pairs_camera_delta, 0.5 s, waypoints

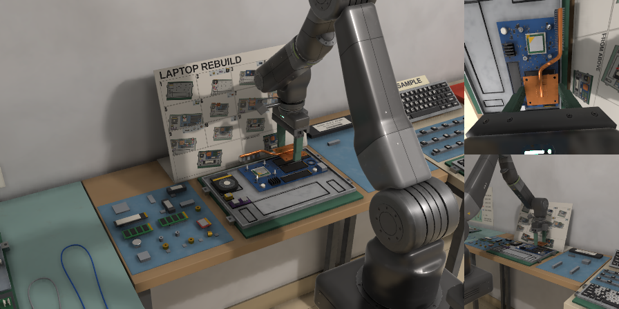R 153 -13 1495, 1 85 52, -47 -46 76, 67. Base. Camera 835, -1 -85 -52

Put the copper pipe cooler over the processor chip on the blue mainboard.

position x=-80 y=+33 z=-33 rotation rx=-0.3 ry=-0.2 rz=+0.3 grip=-10 | base forward=+0 left=+0 turn_left=+0.0
